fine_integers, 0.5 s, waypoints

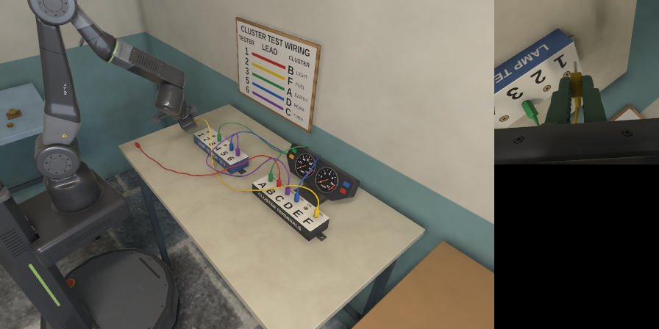R 500 -96 119, 57 32 -76, 26 80 54, 11. Base. Camera -137 -973 761, 57 54 -62, 68 -74 -2
50002,-9585,11942,5734,24748,6371,1131,0,0,0

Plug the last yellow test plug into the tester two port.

54792,-12627,11727,-1169,22681,2104,32,-10,-9,0
